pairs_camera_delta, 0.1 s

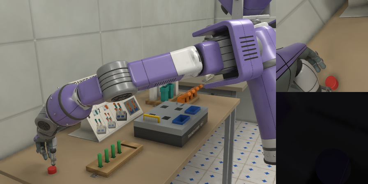R 360 -110 1523, 4 96 27, -60 24 -76, 62, tips 15 8 125, 24 85 126, 6 85 126, -10 40 66. L -322 245 1045, 4 96 27, 58 20 -79, 44, tips 15 -17 124, 24 -76 126, 6 -76 126, -10 -40 66. Base. Camera 563, -4 -96 -27

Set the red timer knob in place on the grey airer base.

R: position x=+0 y=+0 z=+0 grip=+1 thumb thumb_x=+0 thumb_y=+0 thumb_z=+0 index index_x=+0 index_y=+0 index_z=+0 middle middle_x=+0 middle_y=+0 middle_z=+0 ring ring_x=+0 ring_y=+0 ring_z=-1 | L: position x=+1 y=+3 z=+1 rotation rx=-0.1 ry=+0.0 rz=+0.1 thumb thumb_x=+0 thumb_y=+0 thumb_z=+0 index index_x=+0 index_y=+0 index_z=+0 middle middle_x=+0 middle_y=+0 middle_z=+0 ring ring_x=+0 ring_y=+0 ring_z=-1 | base forward=+0 left=+0 turn_left=+0.0
